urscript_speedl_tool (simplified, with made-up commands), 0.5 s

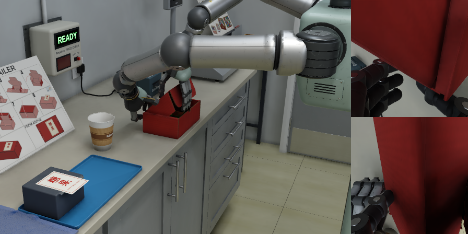R -10 569 1608, -30 94 13, 87 33 -38, 84, tips 0 -29 152, 23 73 147, 0 73 148, -23 72 146. L -112 638 1623, 21 71 67, -34 70 -63, 16, tips 0 18 144, 23 -16 147, 0 -16 147, -23 -16 146. Base. Camera 1598, 1 37 93, 100 -2 0

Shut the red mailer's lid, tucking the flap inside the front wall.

right: speedl(in_tool([-0.001, 0.018, 0.007, -0.17, 0.00, 0.00]), a=5)
right: rq_move(115)
right: set_thumb([0.000, 0.000, 0.000])
right: set_index([0.000, 0.016, -0.008])
right: set_middle([0.000, 0.018, -0.010])
right: set_ring([0.000, -0.004, 0.004])
left: speedl(in_tool([0.000, 0.000, 0.000, 0.00, 0.00, 0.00]), a=5)
left: rq_move(224)
left: set_thumb([0.000, 0.000, 0.000])
left: set_index([0.000, 0.000, 0.000])
left: set_middle([0.000, 0.000, 0.000])
left: set_ring([0.000, 0.000, 0.000])
set_base([0.000, 0.000, 0.000])
